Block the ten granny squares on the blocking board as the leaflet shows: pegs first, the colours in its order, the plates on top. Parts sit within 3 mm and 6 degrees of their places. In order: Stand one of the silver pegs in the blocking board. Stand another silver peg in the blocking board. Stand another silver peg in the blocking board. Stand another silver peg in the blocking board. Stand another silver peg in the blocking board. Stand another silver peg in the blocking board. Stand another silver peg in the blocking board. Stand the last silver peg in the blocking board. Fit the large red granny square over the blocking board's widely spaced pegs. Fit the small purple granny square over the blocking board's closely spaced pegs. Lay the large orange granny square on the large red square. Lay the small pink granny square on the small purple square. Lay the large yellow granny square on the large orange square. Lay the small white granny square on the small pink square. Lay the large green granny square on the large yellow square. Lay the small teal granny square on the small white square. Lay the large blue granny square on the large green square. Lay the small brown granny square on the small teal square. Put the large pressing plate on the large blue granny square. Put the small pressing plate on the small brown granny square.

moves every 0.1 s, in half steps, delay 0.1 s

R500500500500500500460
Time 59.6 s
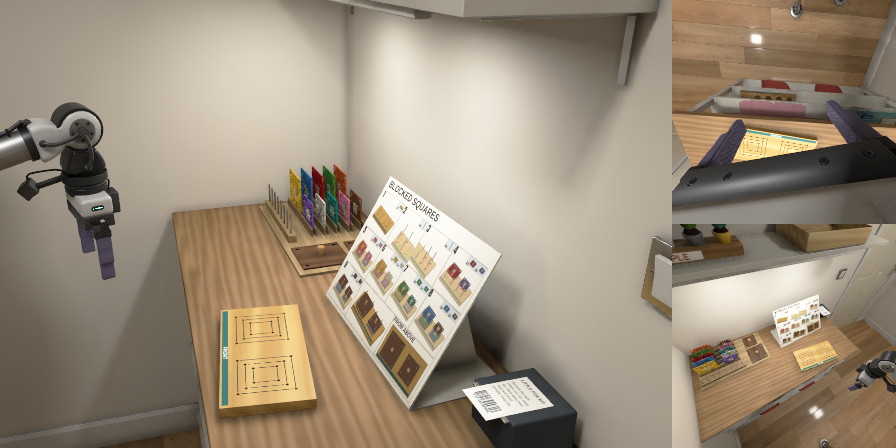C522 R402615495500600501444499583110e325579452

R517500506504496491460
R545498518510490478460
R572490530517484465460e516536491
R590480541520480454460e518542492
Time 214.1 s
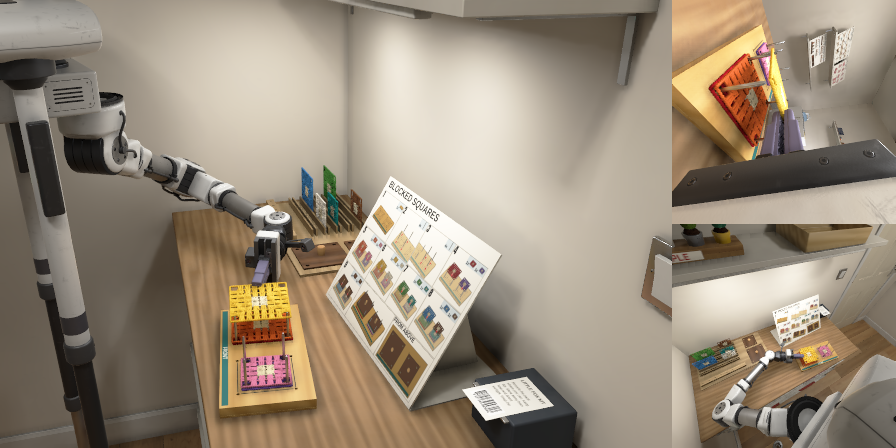C522 R461650538489513401501401487004e401631656

R500512500
R500512500
R502512499502500499500
R502510499
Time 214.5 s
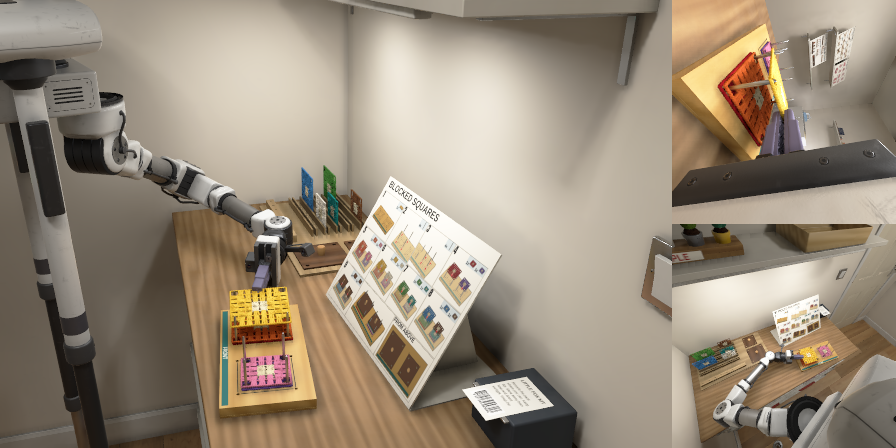C522 R461653538490513401501401486004e401632655

R500510500503500501500
R500512500
R500512500
R500512500
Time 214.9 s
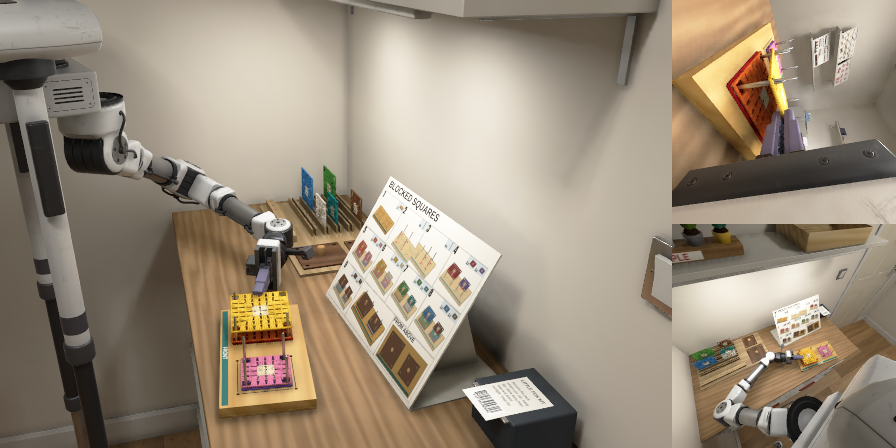C522 R461656538490515402501401485004e401632655

R500512500
R499512498503500501500
R499512498
hold
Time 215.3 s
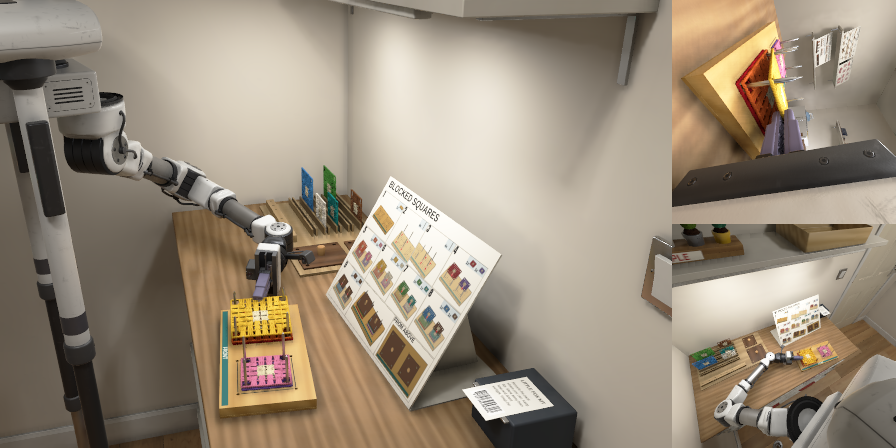C522 R461658538489516402502401484004e401633655

hold
hold
R500500500500500500512
hold
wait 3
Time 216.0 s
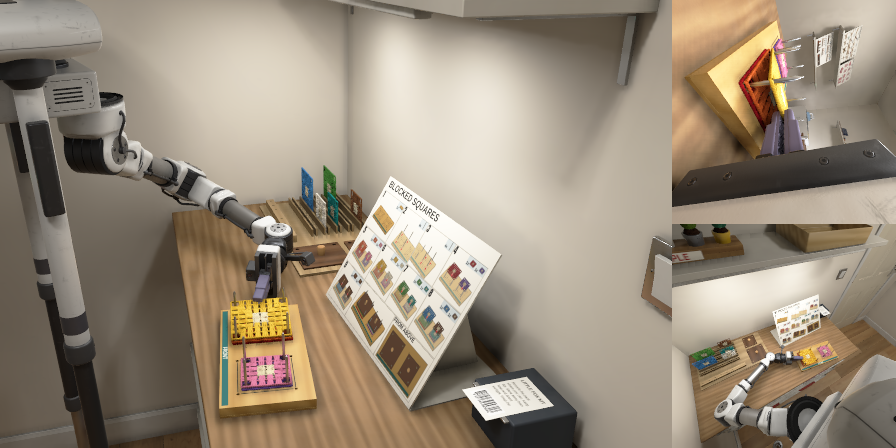C522 R461659538489516402502401484004e402633655

hold
R502500499509500499500
R502502499526500497500
R499502498541500495500
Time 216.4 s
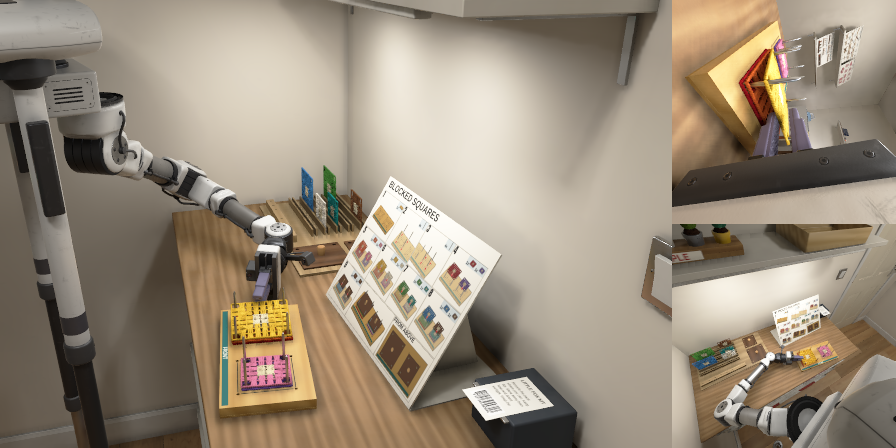C522 R461659538490518402502402481016e403631655

R498504501545500495500
R499502503545500495500
R500500504542500497500
R500496507535500496500
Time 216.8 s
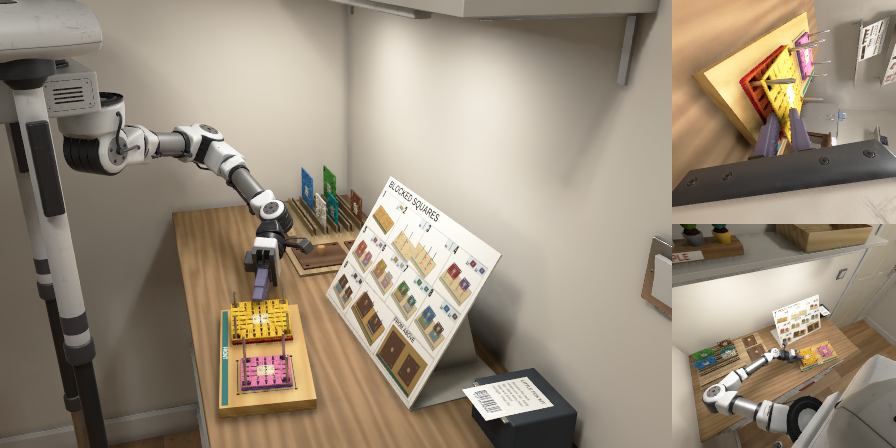C522 R461660538491548413498413452016e416605659

R499488514526500497500
R501474522517500497500
R502458527511500499500
R502458524
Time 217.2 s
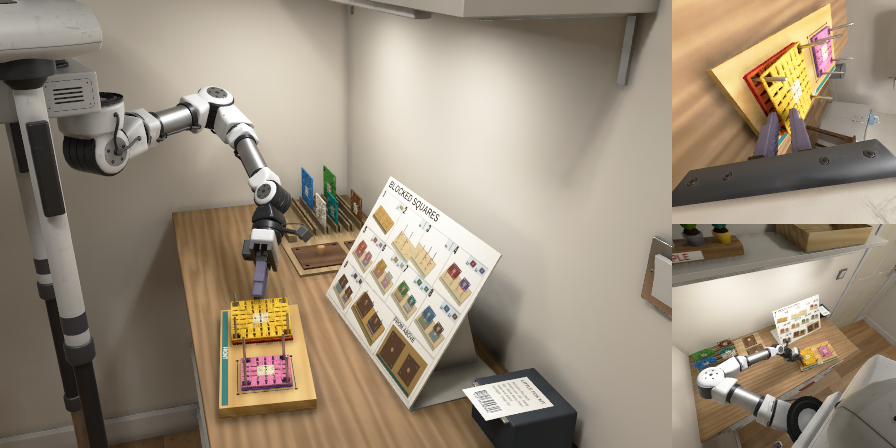C522 R461657541492565425496424435016e423583656

R500478512
hold
hold
hold
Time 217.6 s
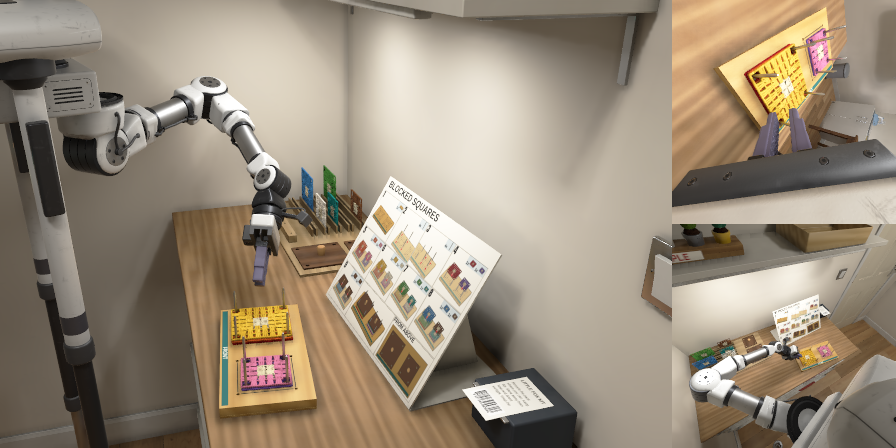C522 R461651544492567426496426433016e420579657

R509504525505506485540
R520510551509514467540
R530514580514524448540
R535514602521534435540
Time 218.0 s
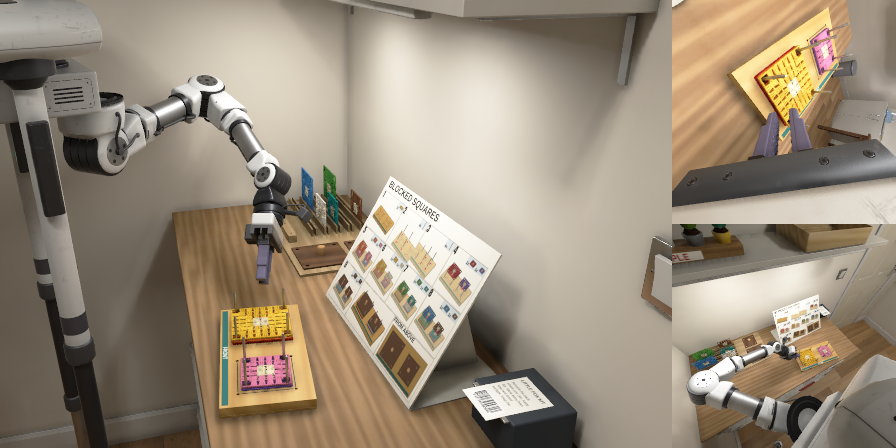C522 R464652549497570429484429431016e417578659

R538512614526538430540
R539510616532540431540
R537508617536544433540
R534504616541546435538
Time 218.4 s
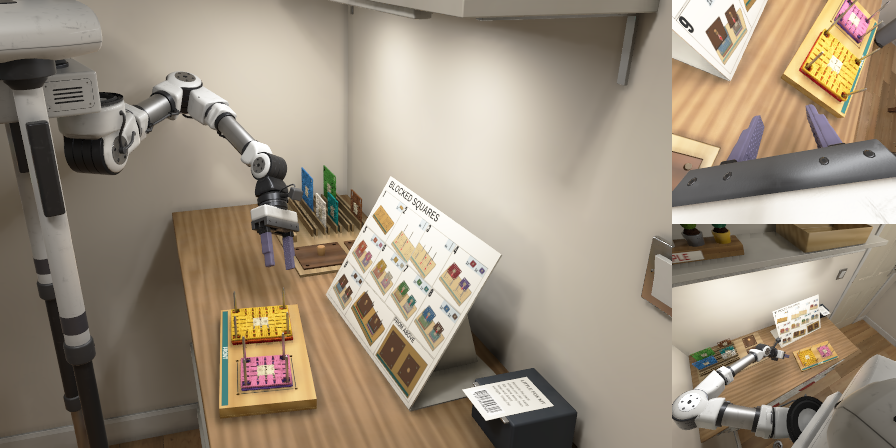C522 R472655573517579441437462432066e401576665

R533502615546546439500
R531498614549546444500
R529496610551546448500e450474501
R526494610555546450500
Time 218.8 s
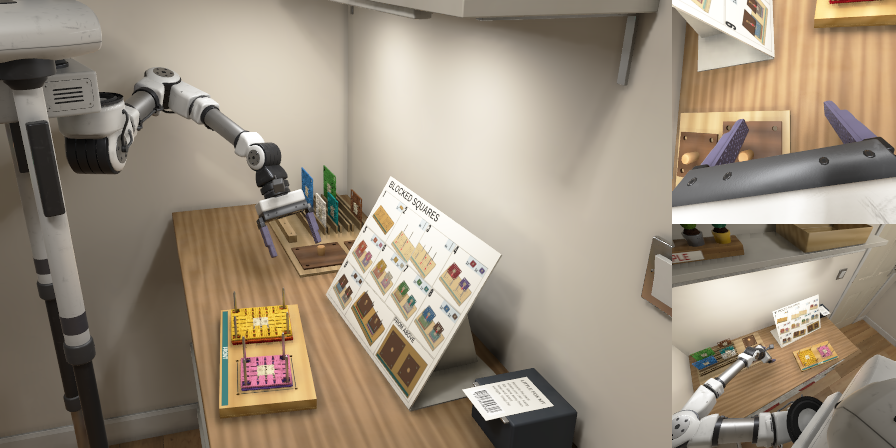C522 R479655598536584459412517457104e387574668

R524492606560546456500
R521490605564546459500
R519490602567546464500
R515486599569544467500
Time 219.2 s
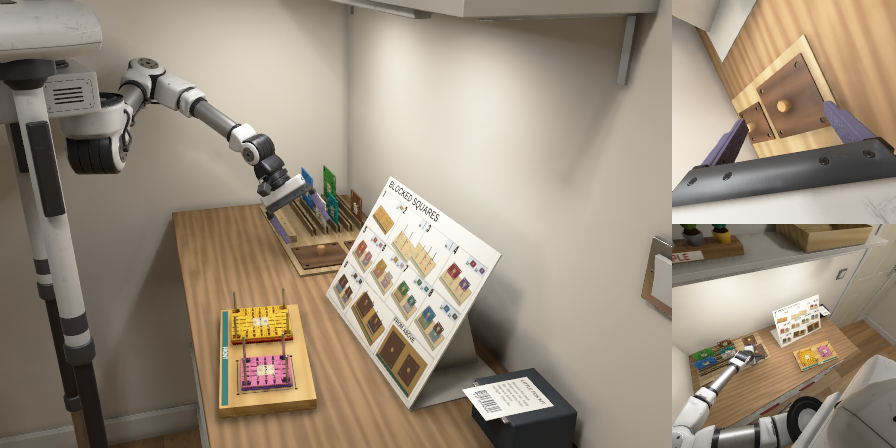C522 R484654621554581479418556505104e378568667

R513484596570542474500
R510484594573540479500
R508482590575540482500e470510501
R505482585577538486500e462528506
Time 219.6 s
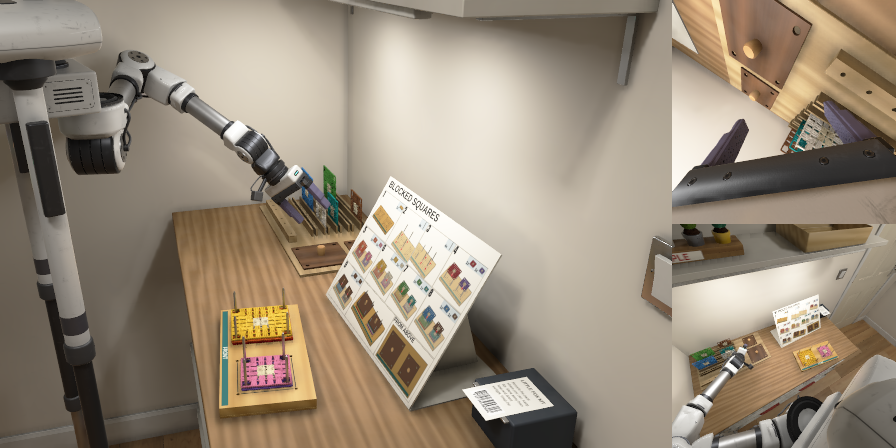C522 R487650642567574501440553560104e372564666

R501484573573534491500e465538506
R498486561566528494500e471536505
R499490547550522499500e477530504
R501496530533516502500e486526503
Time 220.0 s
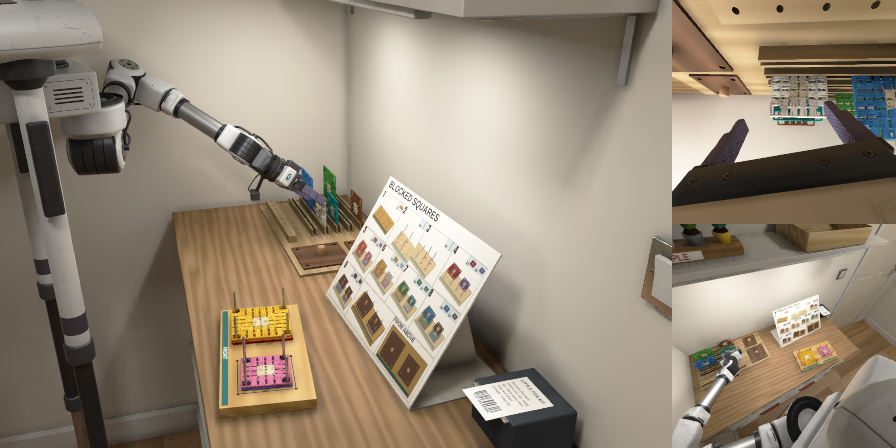C522 R487647658575563519464514592104e365570667

R502500515516508500500e492516502
R500500504506502499500e500506500
R500500500e500502500
Re500502500
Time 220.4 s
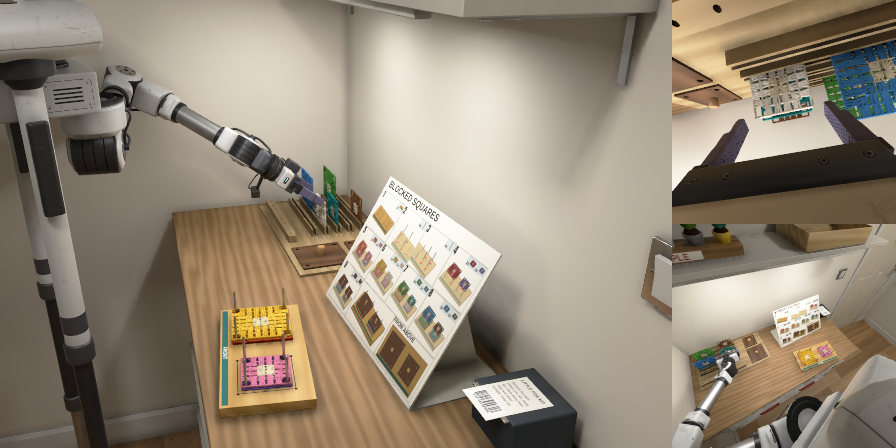C522 R487646662577560523471499596104e363573668

hold
hold
R503504501499496498500
R505510501501494497500
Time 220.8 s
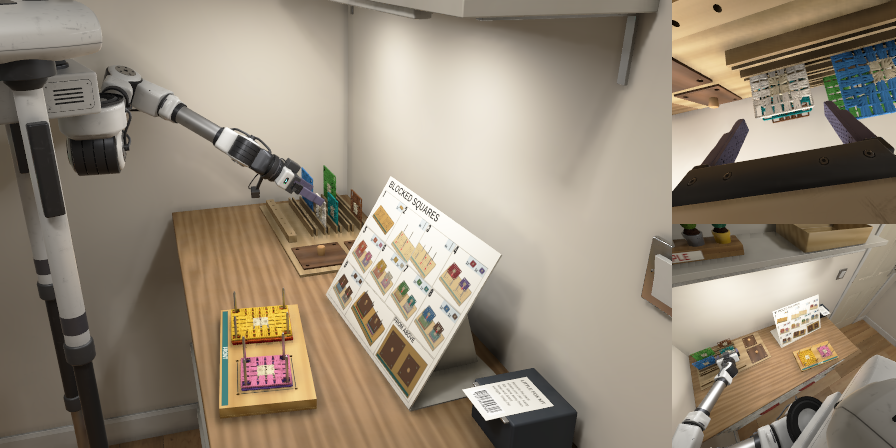C522 R487646662577560524471499596104e363573668

R514516504501496497500
R520518507
R516512504
hold
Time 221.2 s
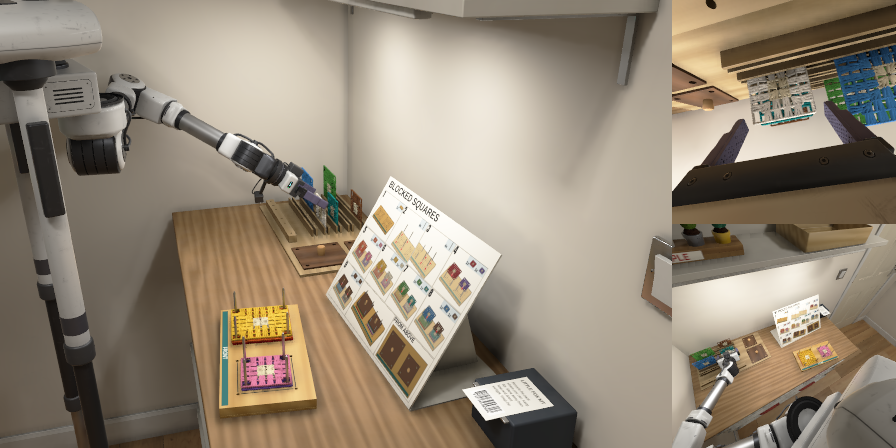C522 R490649663577558526468499595104e365579669

R500500500
hold
R500500500500500500460
R500500500500500500460
R500500500500500500460
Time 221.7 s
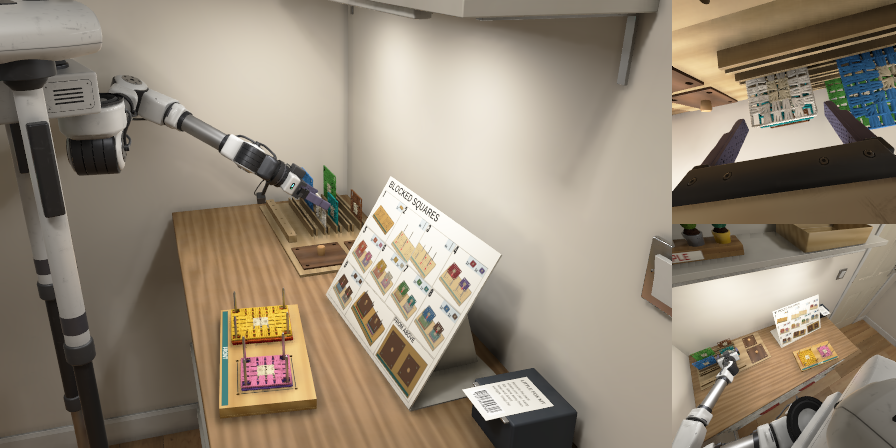C522 R491650663577558526468499595104e366579669

hold
R500500500500500500460
R500500500500500500490
R500496500500500500490
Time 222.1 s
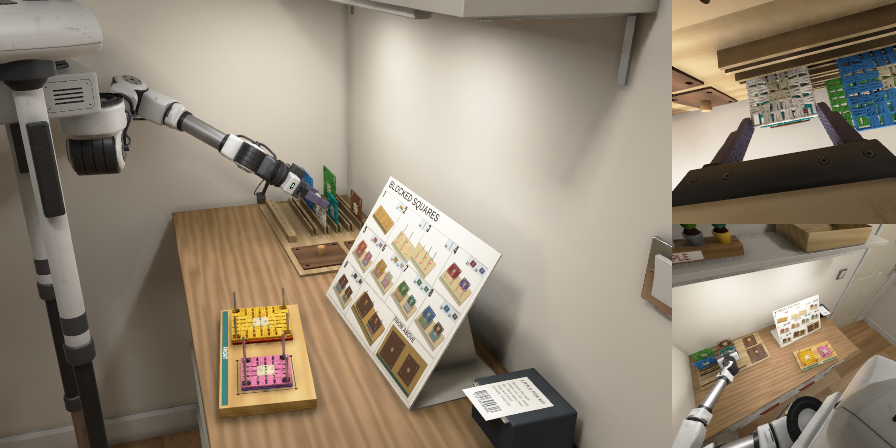C522 R491650663577558526468499595087e366579669

R500474500500500500490
R501452497
R500446488
R500454472498500501500
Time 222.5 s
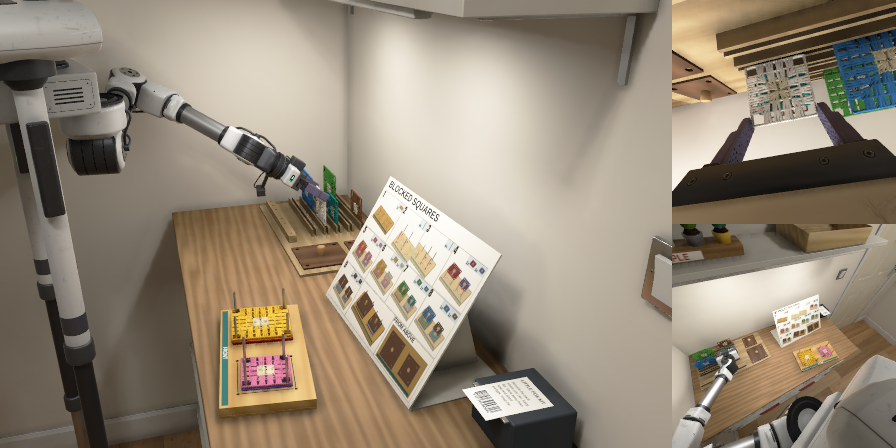C522 R491643663577558526468499595087e366574668

R500470436491502505500
R498486400482502508500
R494498377468500512500
R490504365454496517500
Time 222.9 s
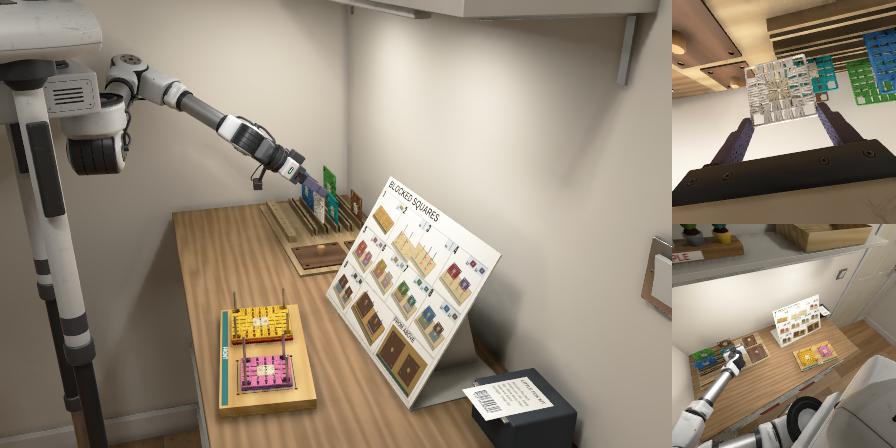C522 R490637647575564520469508595087e369566667

R487508360447492521500
R485508357444488523500
R481508359443484526500
R480508360443482530500
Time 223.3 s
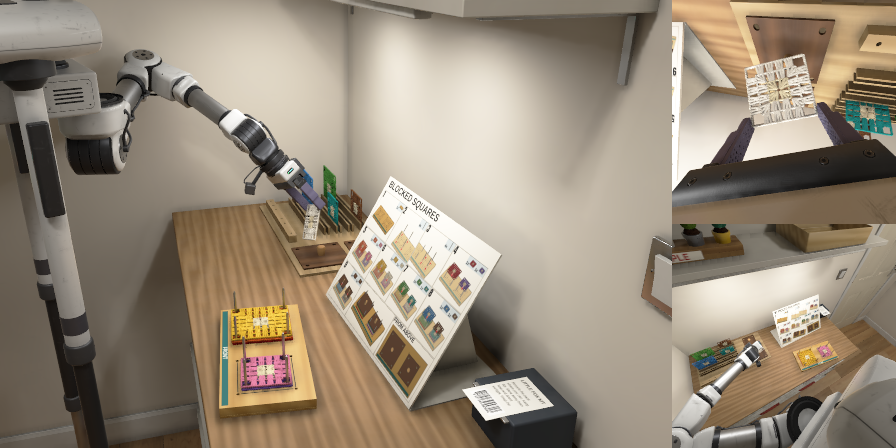C522 R487639616563578497458537583087e379563666

R480508360447480533500
R480508360450480533500
R478508361452478537500
R476506362455476538500
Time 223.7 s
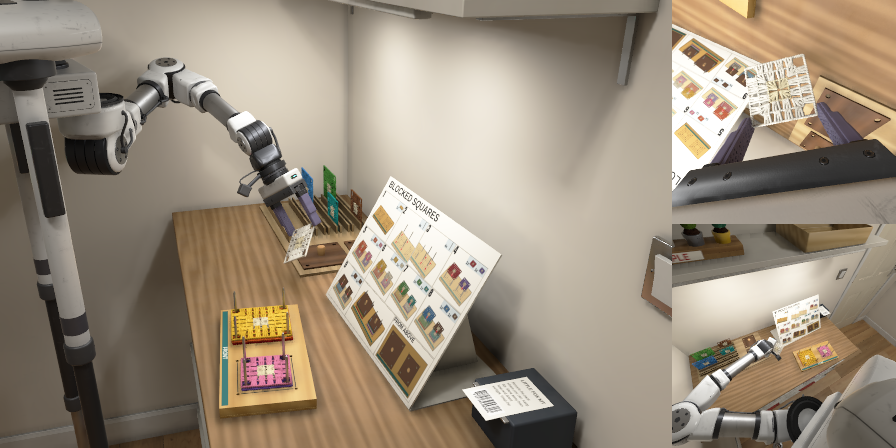C522 R483641586546585473436552557087e394568666

R474506363460476539500
R475506364465476539500
R478506365469474538500
R478508365472474539500
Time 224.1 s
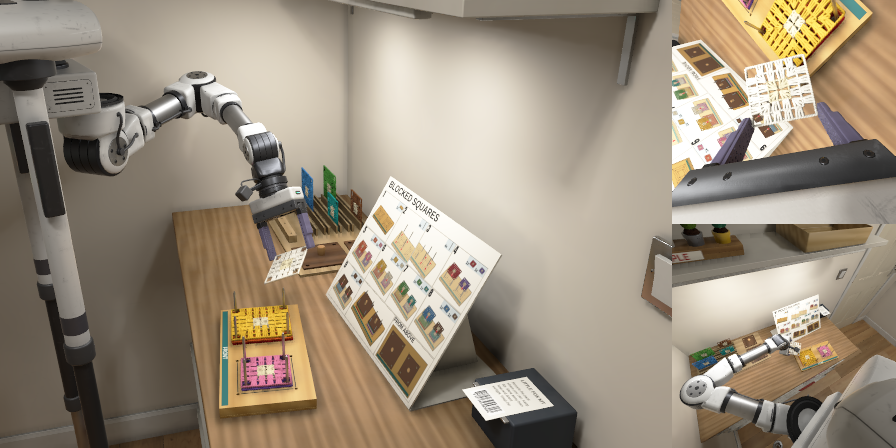C522 R477642556527585456414542528087e414575660

R478508365476474539500
R479508367480474537500
R479510367484474532500
R481514370486474529500
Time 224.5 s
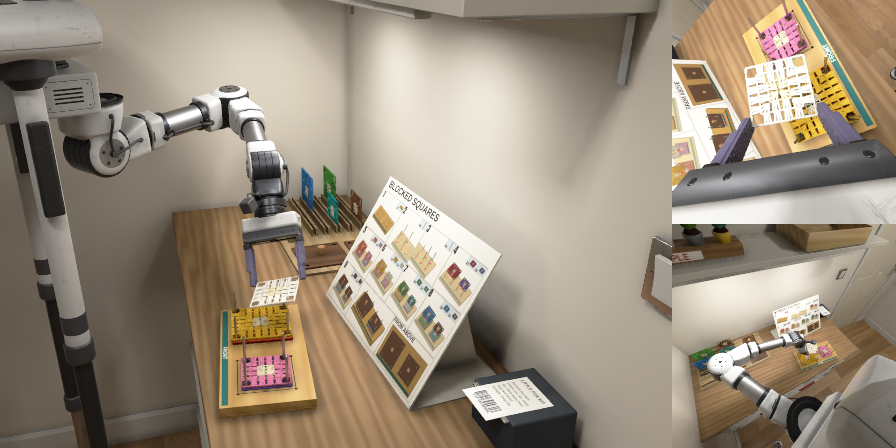C522 R473644527513583445402518504087e436582646

R486518379491476524500
R488520391496478516500
R491520420498484508500
R496520449498492504500
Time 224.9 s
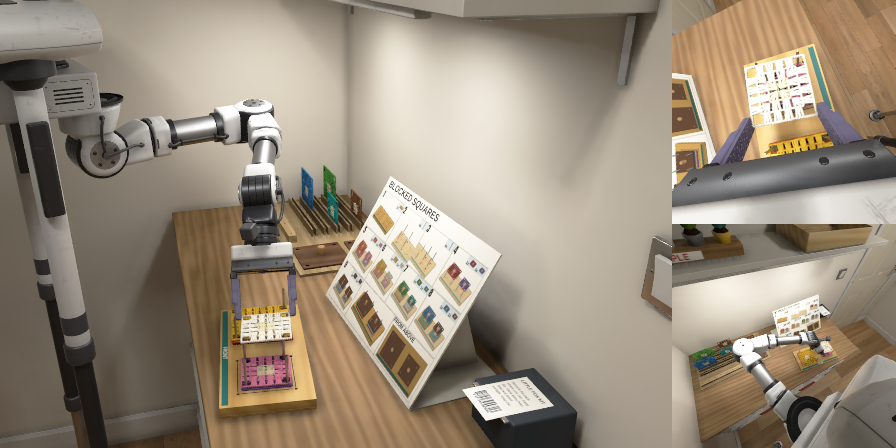C522 R469648502509582443401502487087e453586626

R500512477498496501500
hold
hold
hold
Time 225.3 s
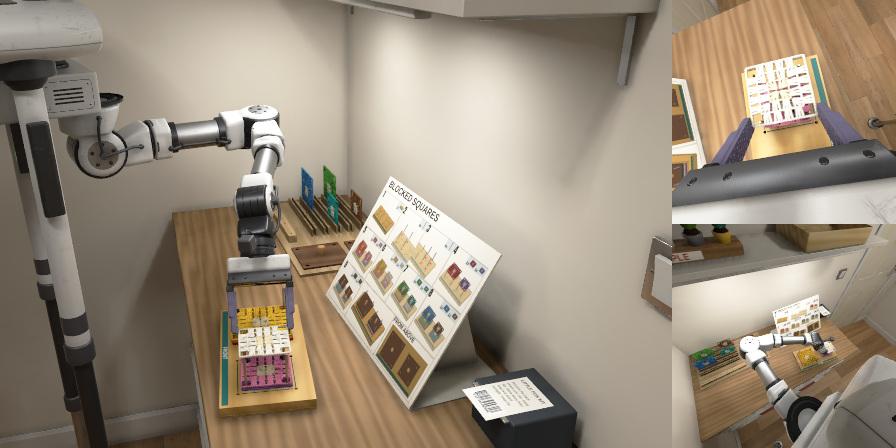C522 R469650497510581442401501484087e457588619

R500502500
R500504500501500502500
R500506500
R500508500
R500510500
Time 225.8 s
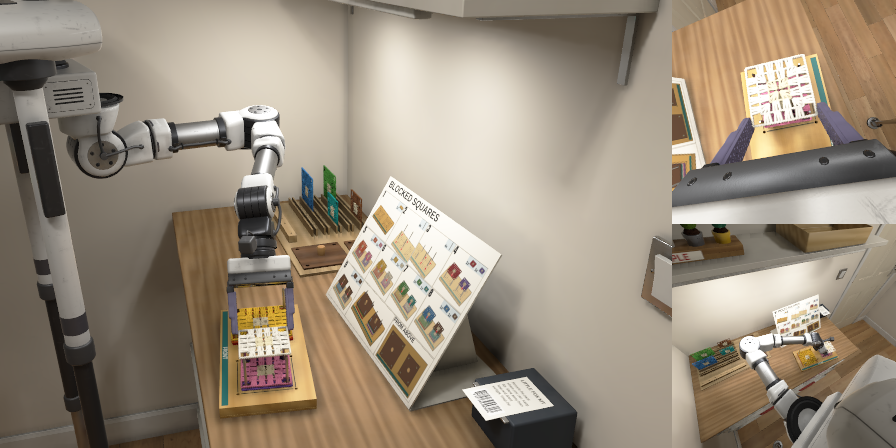C522 R469651497509581443401500484087e457589619

R500512500
R500512500
R500510500
R500510500
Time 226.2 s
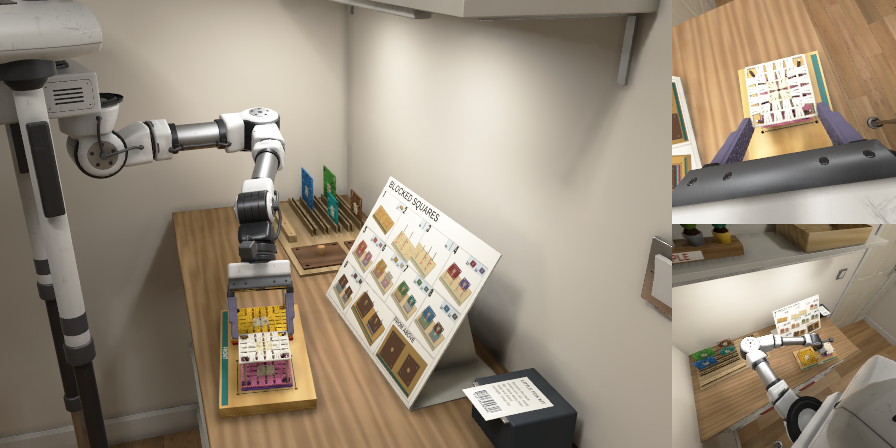C522 R469653497509581443401500484087e457590619

R500512500
R500512500
R500512500
R500512500
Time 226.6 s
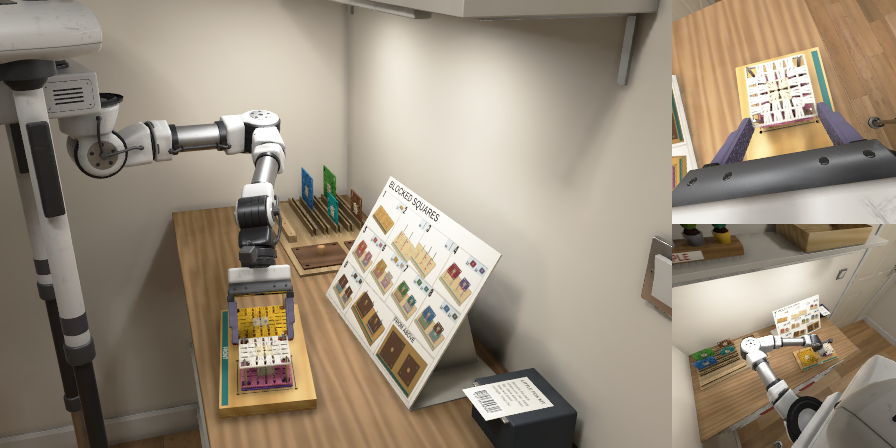C522 R469656497509581443401500484087e457591619

R500512500
R500510500
R500510500
R500512500
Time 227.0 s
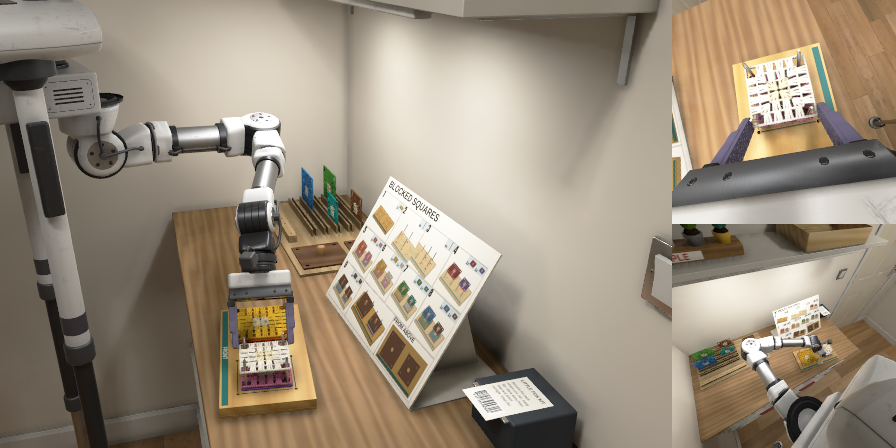C522 R469658497509581443401500484087e457593619

R501512502
R501512502
R500512500
R500510500
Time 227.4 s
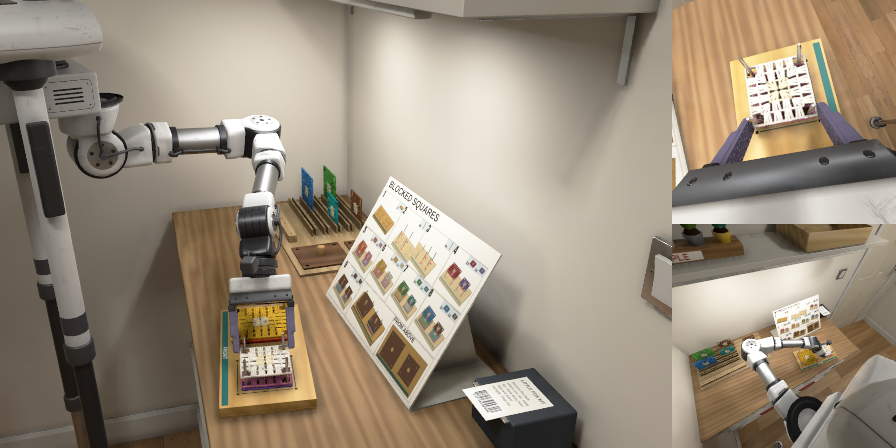C522 R469661497509581443401500484087e457594619

hold
hold
R498500501500498500510
hold
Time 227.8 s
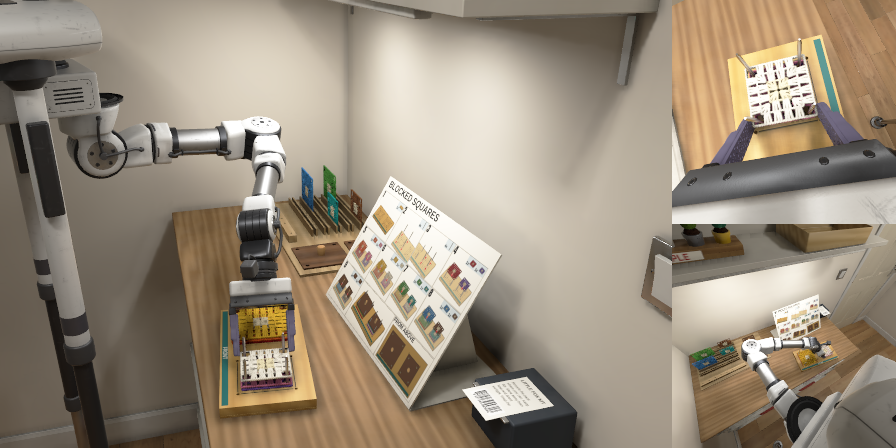C522 R469662497509581443401500484087e457595619

R500500500
hold
hold
hold
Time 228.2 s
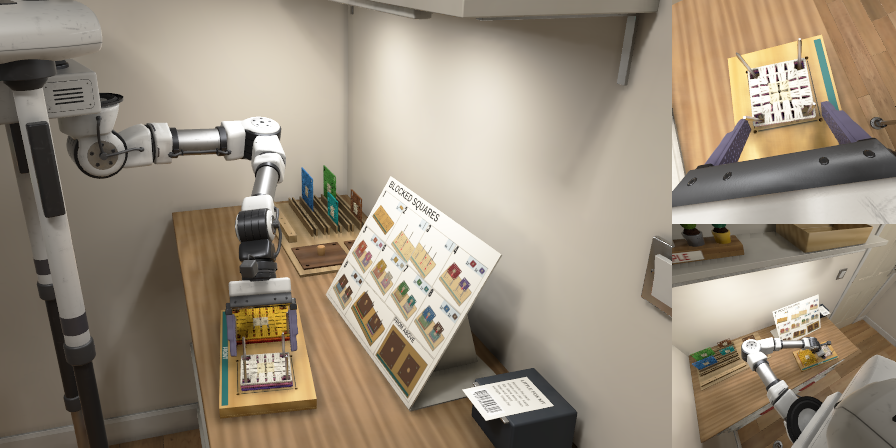C522 R469662498510581443401500483097e457595619

hold
R499492503
R497484511
R498474520
R496464525
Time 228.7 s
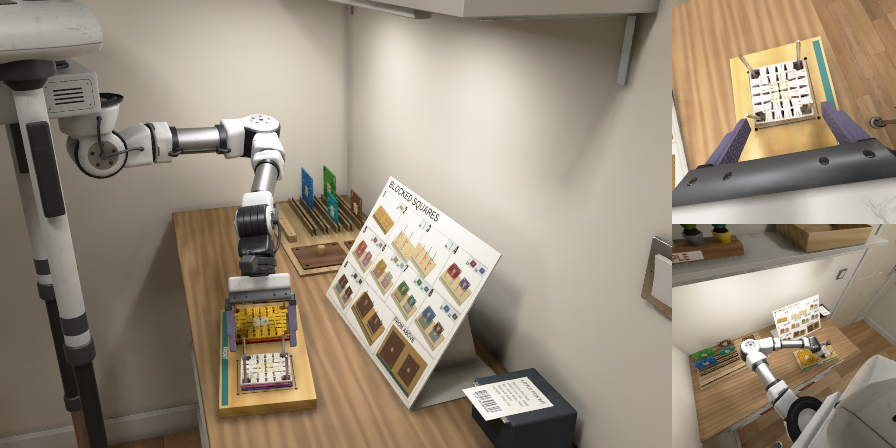C522 R469660499510581443401500483097e456594620

R495464524
R498472520
R498486513501502502500
R500494504
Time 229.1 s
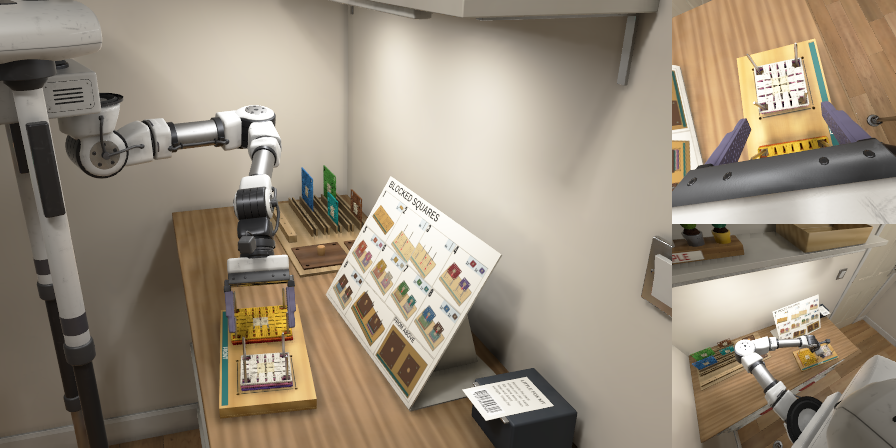C522 R468653504510582443401500484097e454590625

R500498500500500500500
hold
hold
R503478517503500501460
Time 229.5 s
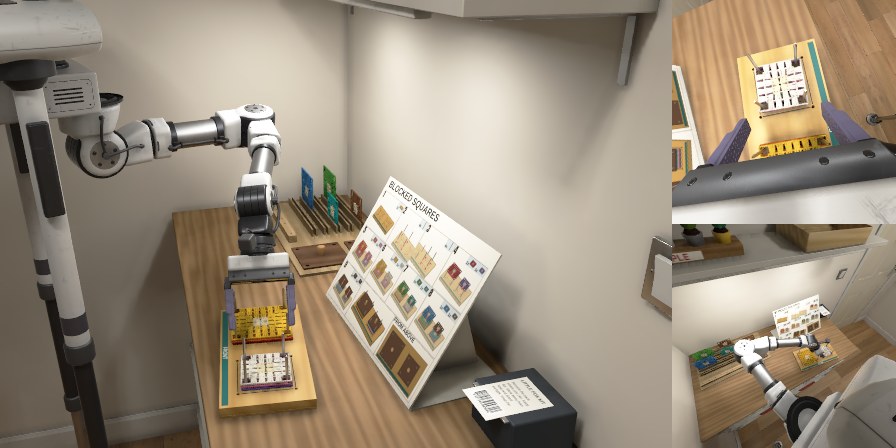C522 R468652504509582443401500484097e453589626

R506456543505500501460
R513454580514500504460
R520466611521500504500
R525482628525500507500
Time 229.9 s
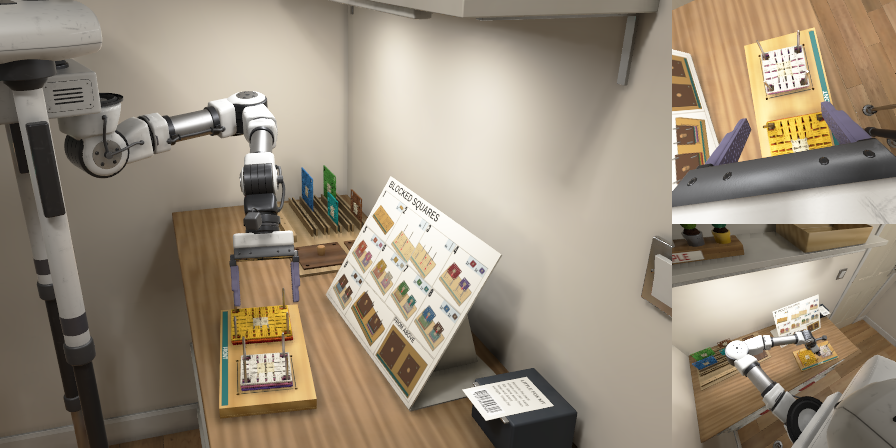C522 R470645516508586449401500484093e449583632

R526494635527500507460
R527498636527500507460
R526500637526498506461
R527502639526498506500
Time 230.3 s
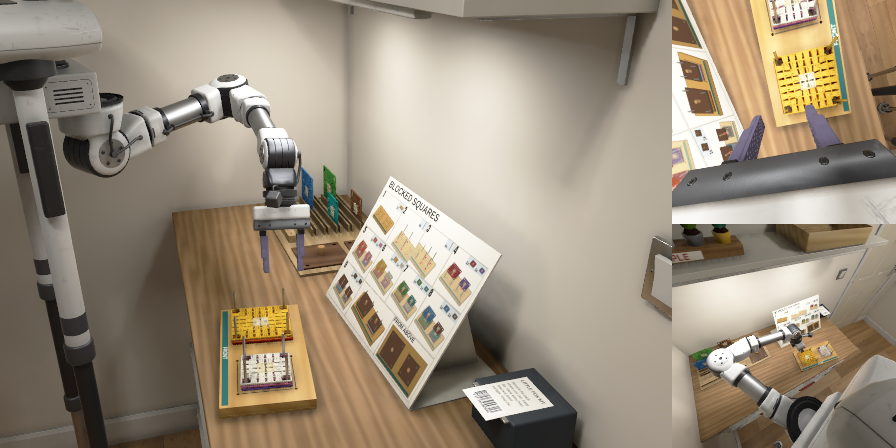C522 R476643545504594466401498483057e437575644

R526504637527498507500
R526504637527498507500
R526502637526498506500
R524500638526498506500
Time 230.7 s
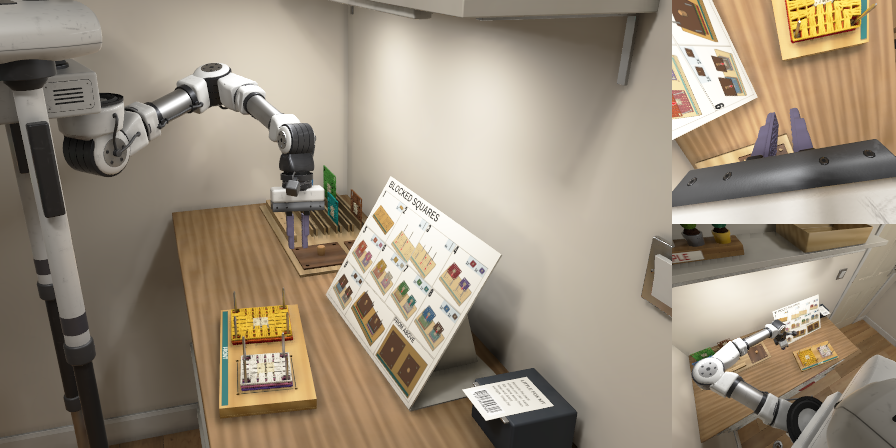C522 R481643575500599484402497481018e426569652

R522498639526496506500
R522498639524496505500
R522496639524496505500
R521496638523496503500
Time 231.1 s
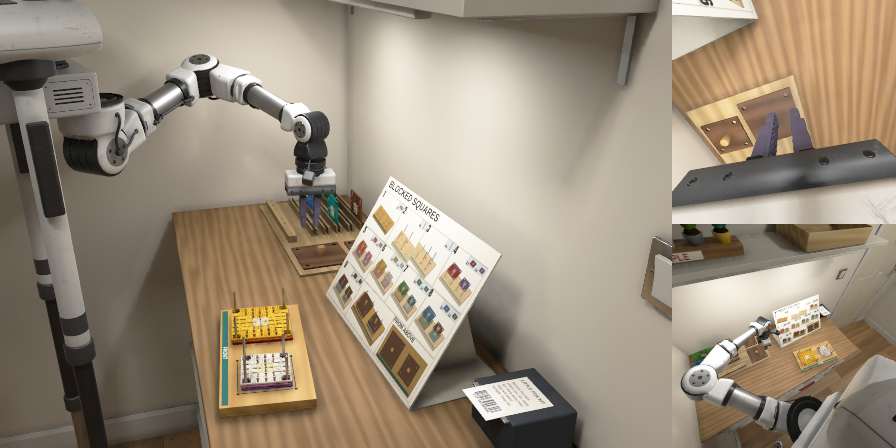C522 R486643605496600501403497478018e418565655

R520494636521498504500
R521492638520498502500
R520490636519496501500
R517490635517496502500
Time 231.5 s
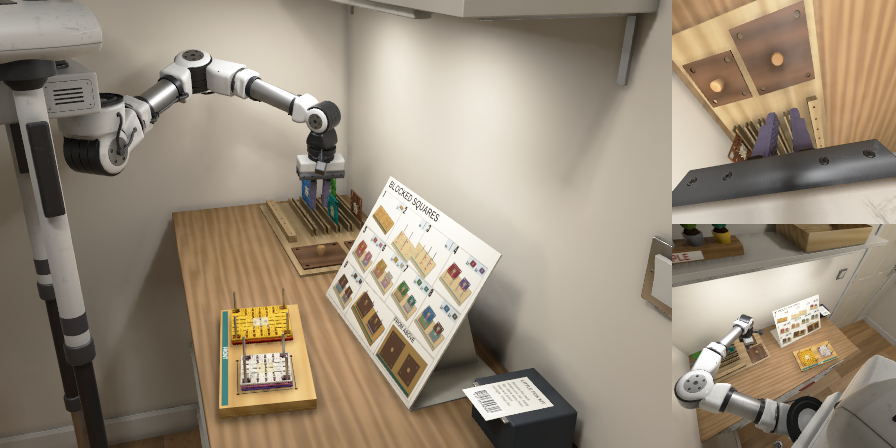C522 R490641634494599516403498475018e413562657

R516488636513496502500
R517488635510496501500
R515488634507496500500
R514488633504496500500
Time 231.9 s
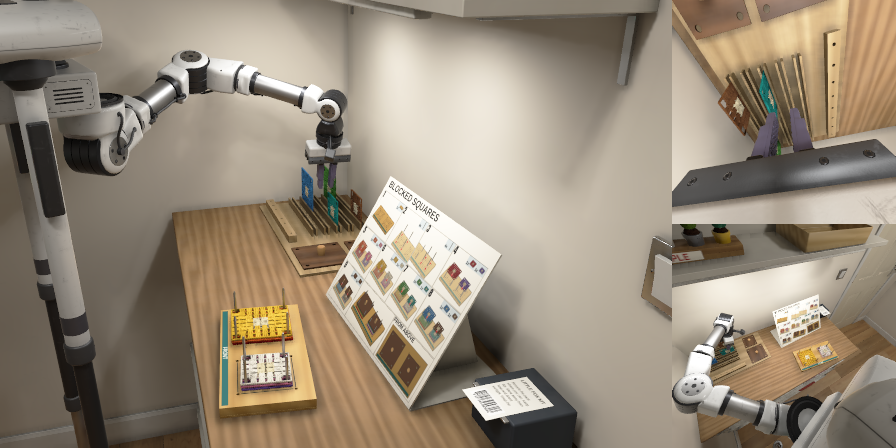C522 R493638663491597524404498472018e411563658

R511488632503496498500
R509492624
R508498611
R506508582501500497500
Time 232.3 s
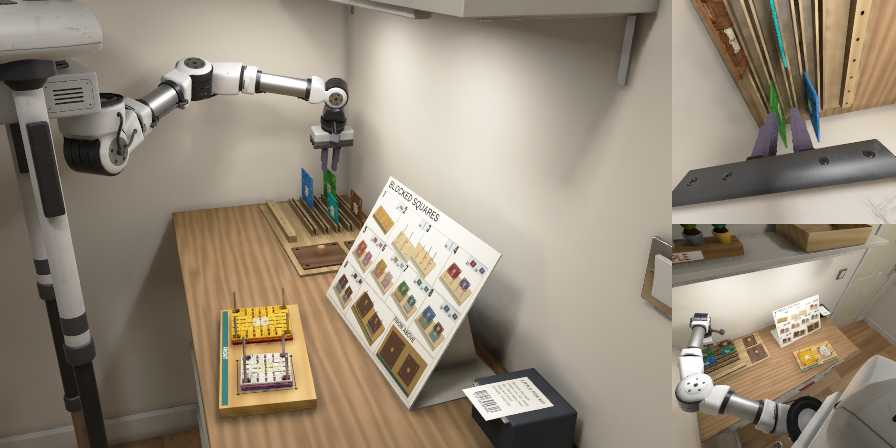C522 R495636691491596525405499470018e412567659

R501516555
R500514528502500499500
hold
hold
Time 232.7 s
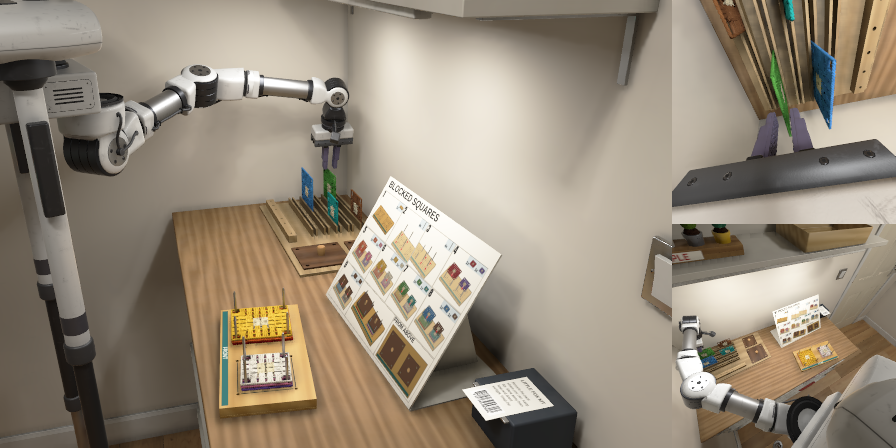C522 R495639701491597525405499470018e415572659

hold
R499510503
R500520507
R498526508
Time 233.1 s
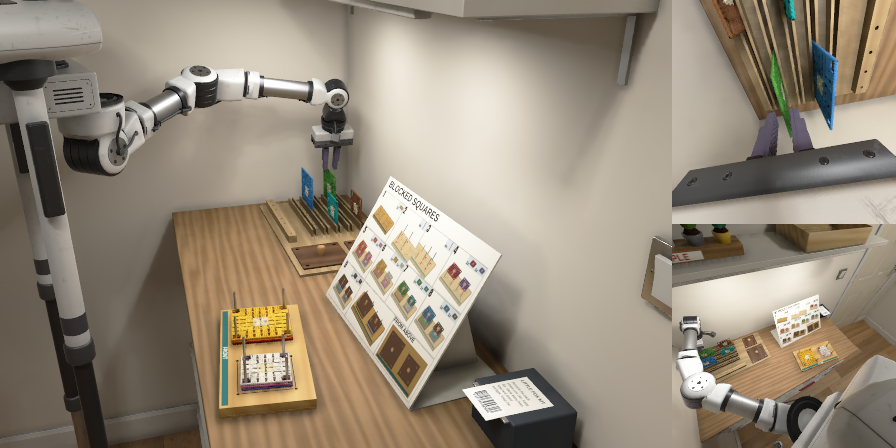C522 R495640701492596525405500470018e415572659

R499524505
R498514504
hold
hold
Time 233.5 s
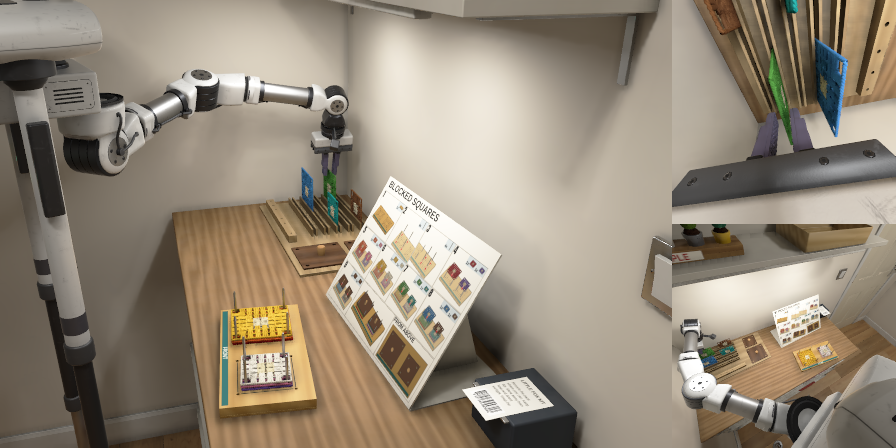C522 R495644703492596525405500470018e415574660

hold
R502500499500500500482
hold
R500500500
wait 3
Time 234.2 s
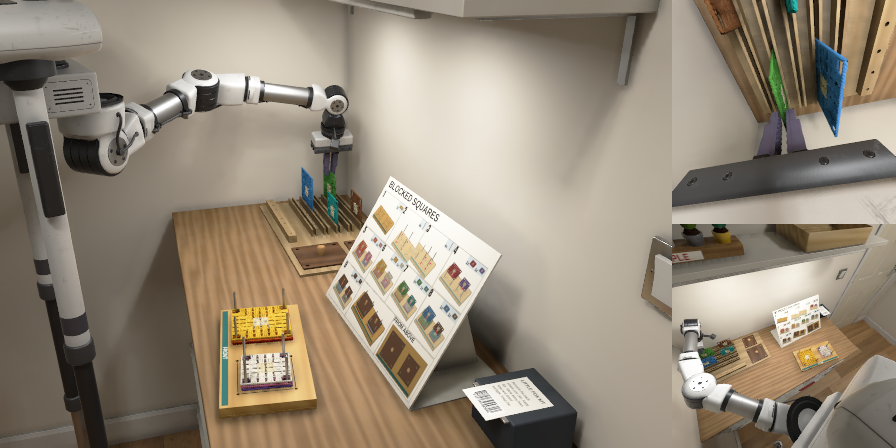C522 R495644703492596525405500470005e415574659

hold
hold
R500484500
R500458500
R501428490
